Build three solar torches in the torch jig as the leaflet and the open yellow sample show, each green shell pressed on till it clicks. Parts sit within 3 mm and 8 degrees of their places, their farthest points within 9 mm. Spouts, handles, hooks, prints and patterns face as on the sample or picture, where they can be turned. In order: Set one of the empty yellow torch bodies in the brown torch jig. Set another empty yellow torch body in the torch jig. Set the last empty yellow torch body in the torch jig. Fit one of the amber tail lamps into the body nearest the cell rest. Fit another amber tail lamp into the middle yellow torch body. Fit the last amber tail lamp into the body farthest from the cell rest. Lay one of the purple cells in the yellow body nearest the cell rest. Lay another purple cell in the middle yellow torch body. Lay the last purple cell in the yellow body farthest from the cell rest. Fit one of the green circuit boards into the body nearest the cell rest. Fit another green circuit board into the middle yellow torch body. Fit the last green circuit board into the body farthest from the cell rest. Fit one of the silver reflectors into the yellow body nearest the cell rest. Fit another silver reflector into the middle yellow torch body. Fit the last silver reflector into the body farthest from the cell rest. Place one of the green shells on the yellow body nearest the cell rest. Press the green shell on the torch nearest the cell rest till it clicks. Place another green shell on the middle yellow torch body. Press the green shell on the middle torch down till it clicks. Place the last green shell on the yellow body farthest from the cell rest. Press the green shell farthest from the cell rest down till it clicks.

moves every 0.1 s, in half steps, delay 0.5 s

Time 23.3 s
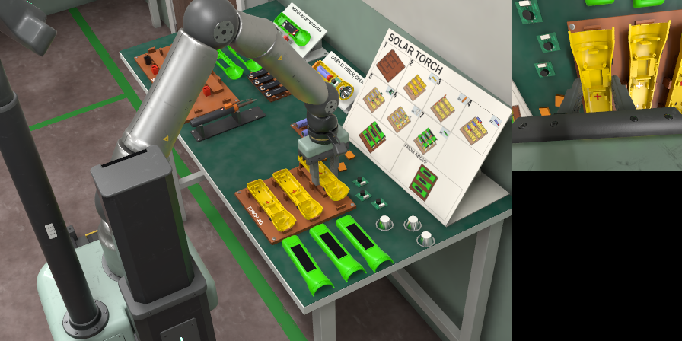C542 R519791565501600500411500455040e468663535

R499522501
R499524501
R500520500
R500512500
R500506500
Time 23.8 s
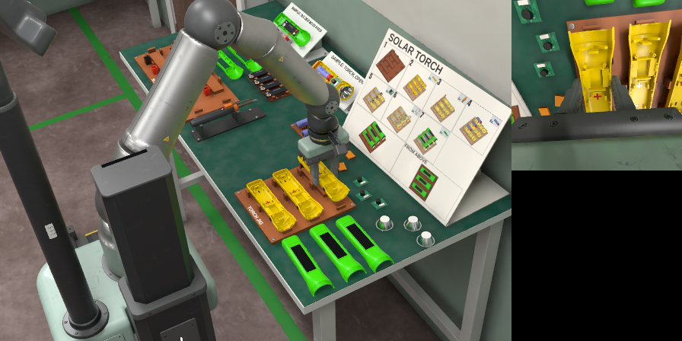C542 R519791565500600500411500455040e469663535

hold
hold
hold
R500500500500500500510
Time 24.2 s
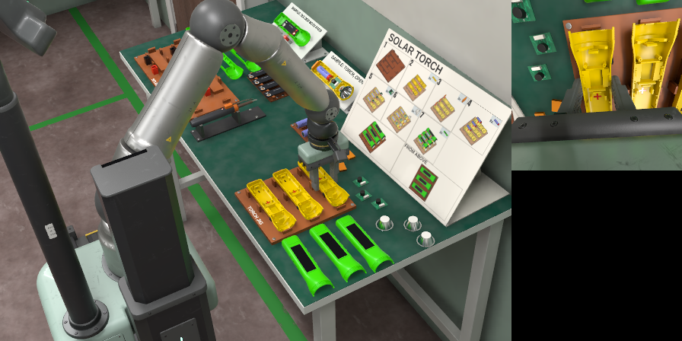C542 R519796566500600500411500455040e471666537

hold
hold
hold
hold
hold
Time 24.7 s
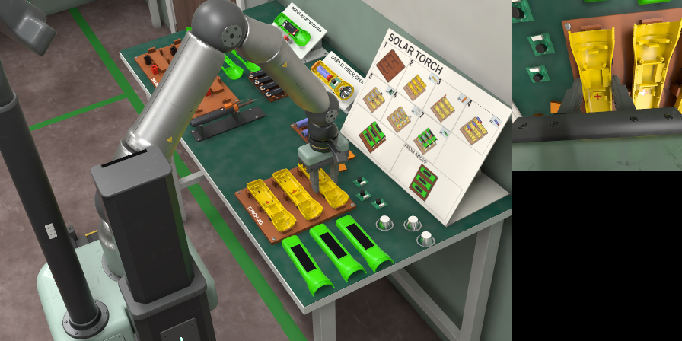C542 R519796566500600500411500455040e472666537

R500486500
R501472501500502500500
R503466508503520497500
R506470517506540497490
R509482523508554497500
R513496524510560496500
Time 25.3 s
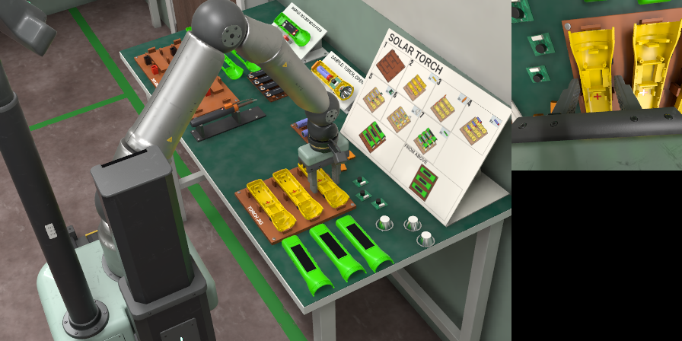C542 R519796566500600500411500455050e472666537

R513502527510562496500
R512502525510562496500
R512502525510562496500
R510502527510562496500
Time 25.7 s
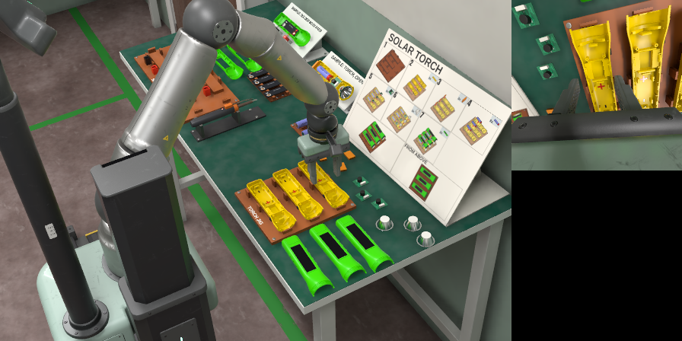C542 R519790567502600502405502469045e467663536

R512502528508564494500
R512502525508564494500
R512504525510562496500
R512502525510562496500
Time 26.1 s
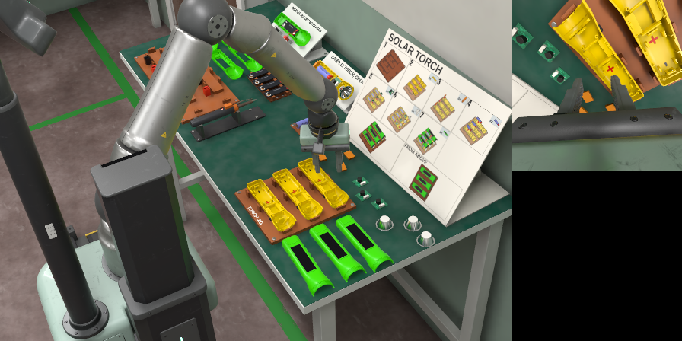C542 R522790573507599508402506517040e465663540

R512502525510562496500
R510502527510560496500
R510506521507554496500
R507510518506544497500
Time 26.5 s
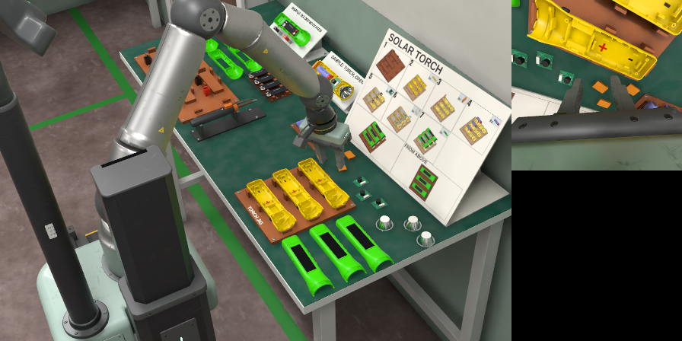C542 R525790579515598509421507561040e461665548

R506512511506528497500
R503512503501512499500
R500510500500504500500
R499506501
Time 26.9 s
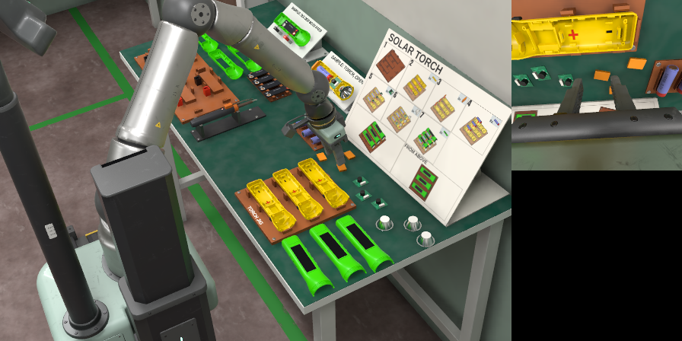C542 R527790585522597507459503591040e455669557

R500502500
hold
hold
hold
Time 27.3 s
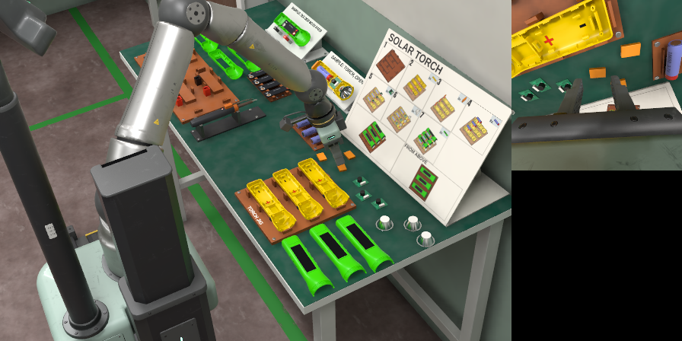C542 R529793587526597505481500598040e452673563

R499512501
R499522501
R500530500
R500530500
R499524501
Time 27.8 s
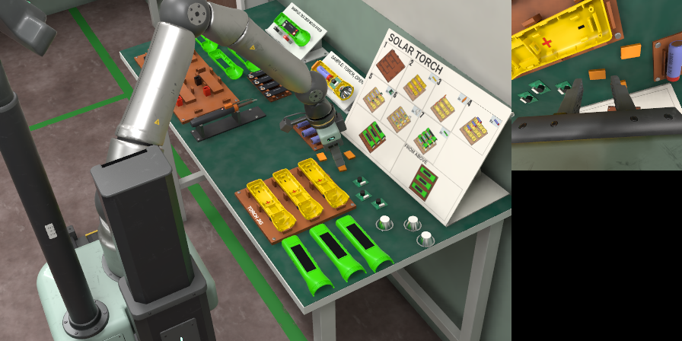C542 R528794587526597505481500598040e453673564

R500516500
R500508500
R500504500
hold
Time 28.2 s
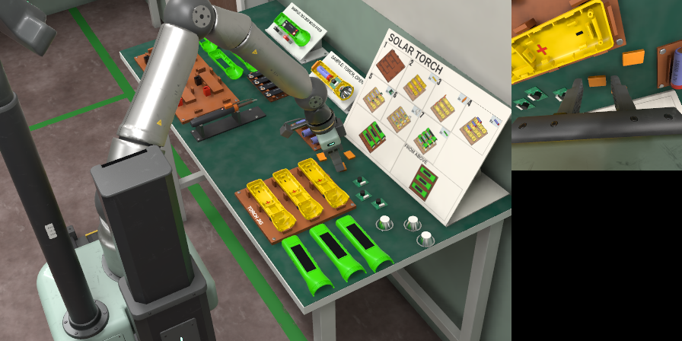C542 R528799587526597505481500598040e454675565

hold
R500502500500500500485
hold
hold
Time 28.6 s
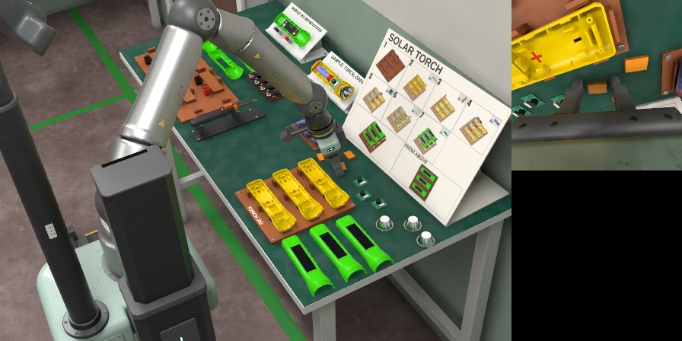C542 R528802587526597505481500598040e456677566

hold
R500502500500500500497
hold
hold
R500486500
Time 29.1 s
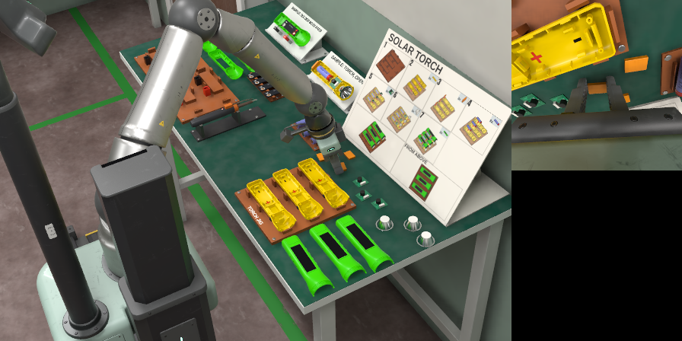C542 R528802587526597505481500598027e456677565

R500468500499498501500
R497442500493494504500
R493428501485486507500e456480505
R486442500470474513500
R482466499459464519500
R483484497454460522500
R480492497452460523500
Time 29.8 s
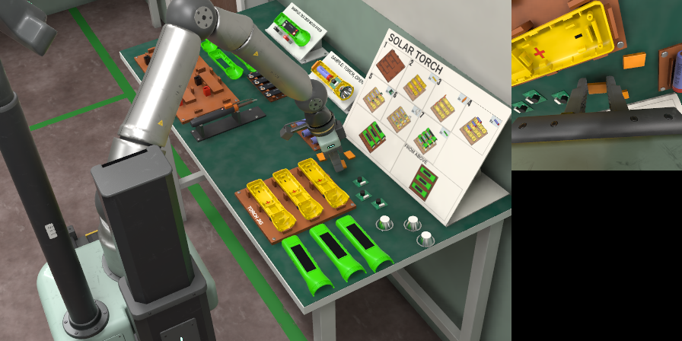C542 R528798587525597505480500598027e455676565

R479496499452460523500
R480496497454460522500
R480496497454460522500
R480496500452458523500
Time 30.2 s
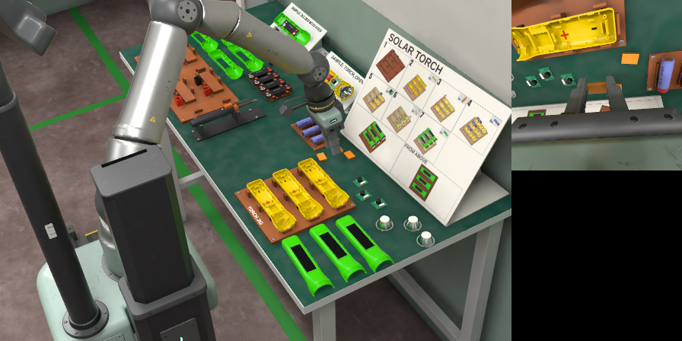C542 R525786587516598488461517591027e448675568

R479496499452460523500
R480496497454460522500
R479496499454460522500
R479496499454460522500
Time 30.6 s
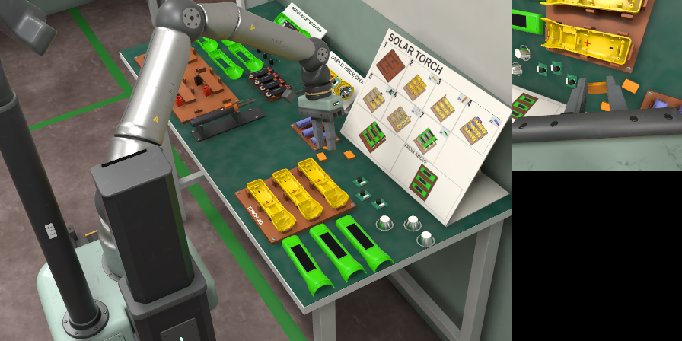C542 R521785587508590458432536564027e448685576

R482496499455460523500
R482496499455460523500
R479498499454458522500
R479502499455460520500
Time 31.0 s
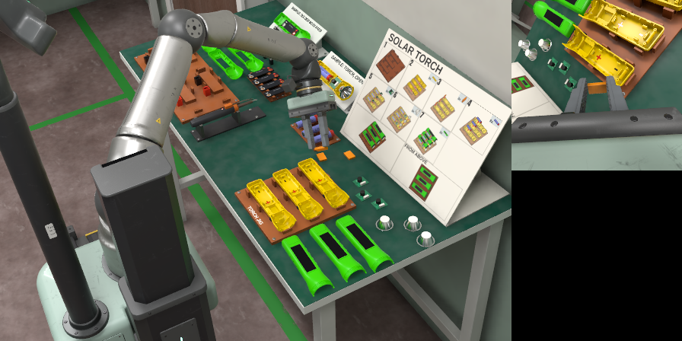C542 R517783586512571431411539524027e446695583

R484512499463470517500
R490522499475480512500
R496524499486488506500
R497520500494494503500
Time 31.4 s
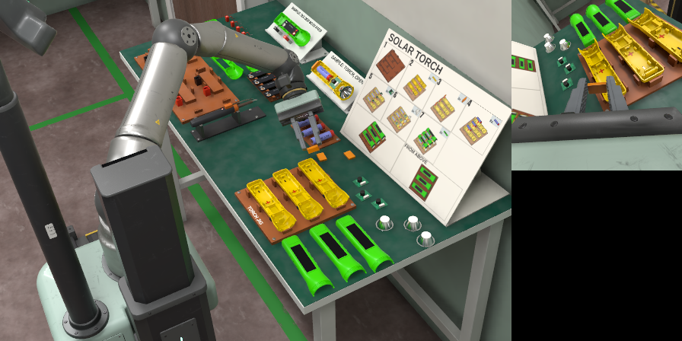C542 R512782586526547416404523484027e440703588

R499514499
R500506500
R500502500
hold
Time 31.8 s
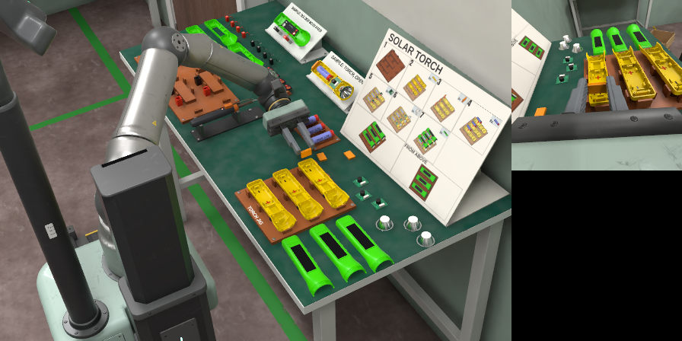C542 R509785586542527413410502457027e433710592

hold
hold
hold
R501504499
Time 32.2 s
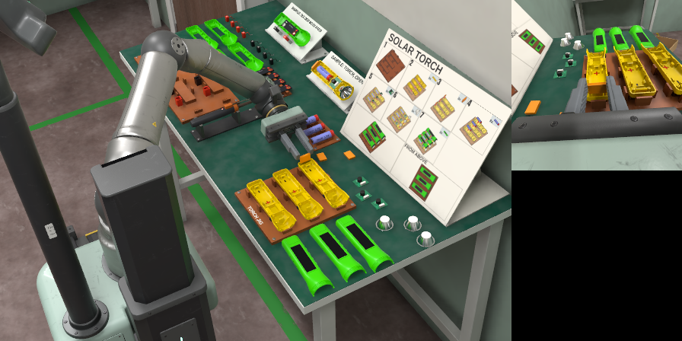C542 R508788586544525414411500455027e433712592

R500508500
R500510500
R500512500
R500514500
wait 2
